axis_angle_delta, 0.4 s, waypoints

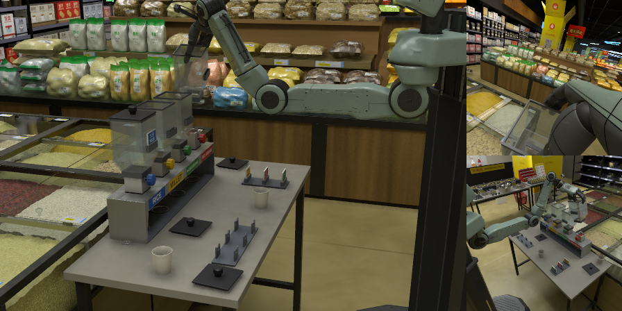R 616 -531 1224, 27 -37 -89, -45 -86 23, 95, tips 20 -2 149, 31 111 150, 8 112 150, -13 52 68. Base. Camera 1031 1436 1512, -26 -91 -32, -96 28 -1

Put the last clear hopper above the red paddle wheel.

position: 0.0 -5.1 -8.3; rotation: 0.88 -0.24 -0.42 11.1; gripper: 8.1; thumb: 0.1 2.1 0.1; index: -0.1 -1.2 0.1; middle: 0.1 -0.9 0.0; ring: 0.0 -0.1 0.0
